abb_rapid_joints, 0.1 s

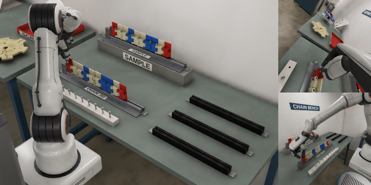R joints -40 22 98 27 36 -77, 512 479 122, 12 -3 -99, 19 98 0, 0, tips 21 50 176, 23 77 178, 9 64 89, -15 61 79, -31 60 72. Torso joints 516. Base. Camera -471 -874 1097, 60 53 -60, 65 -76 -2
MoveAbsJ [-40.0,22.1,98.3,26.8,35.9,-77.0], vmax, fine, tool0;
g_MoveTo 0.0;
Set_thumb [21.5,49.6,176.1];
Set_index [23.2,77.0,178.4];
Set_middle [9.2,64.0,88.6];
Set_ring [-14.7,60.9,79.3];
Set_little [-31.3,59.6,72.3];
Set_torso [516.0];
Set_base [0.0,0.0,0.0];

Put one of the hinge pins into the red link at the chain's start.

MoveAbsJ [-39.5,23.1,97.3,27.1,37.3,-77.6], vmax, fine, tool0;
Set_thumb [22.5,56.4,174.3];
Set_index [24.4,69.9,175.6];
Set_middle [9.2,64.0,88.4];
Set_ring [-14.6,60.7,79.3];
Set_little [-30.5,59.3,72.3];
Set_base [-0.1,0.0,0.0];
